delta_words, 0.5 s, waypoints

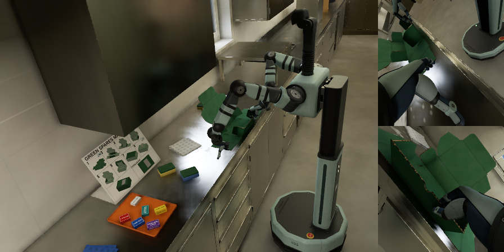R 302 1021 1842, -16 99 -3, -93 -14 34, 0, tips 14 33 104, 18 44 105, 3 42 105, -10 39 102. L 59 1046 1489, -9 98 -17, -47 -19 -86, 81, tips 13 31 89, 18 -110 89, 3 -111 91, -11 -111 88. Base. Camera 1975, -7 48 87, 99 14 0

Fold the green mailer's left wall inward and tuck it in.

R right 3 up 10 away 6 tipnear 11 tipleft 6 open 1t505536477i498477487m501488493r502495498 L right 10 down 11 away 21 tipaway 0t500500500i500500500m500500500r500500500 B500500500
